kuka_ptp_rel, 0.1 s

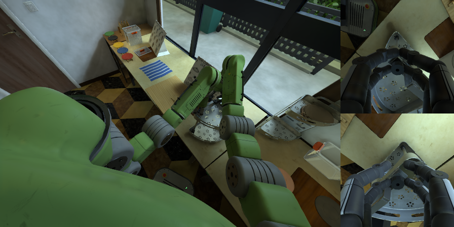R joints -17 51 13 46 125 141 -143, 654 -19 321, 0 0 -100, 27 -96 0, 19, tips 18 -17 147, 18 18 146, -18 20 147, -18 -19 146. L joints -18 -6 87 30 122 146 -24, 512 57 320, -1 0 -100, 96 28 -1, 0, tips 18 9 143, 18 -4 141, -18 -16 145, -18 19 146. Torso joints 828. Base. Camera 98 31 900, 47 24 -85, 45 -89 0

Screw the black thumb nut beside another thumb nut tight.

R: GRIP(12.1)
R: SET_middle({middle_x 0.0, middle_y 4.3, middle_z -0.9})
L: GRIP(15.8)
L: SET_thumb({thumb_x 0.0, thumb_y 6.2, thumb_z 2.1})
L: SET_index({index_x 0.0, index_y -9.1, index_z 3.0})
L: SET_middle({middle_x 0.0, middle_y -9.0, middle_z 3.0})
L: SET_ring({ring_x 0.0, ring_y 9.0, ring_z 3.0})
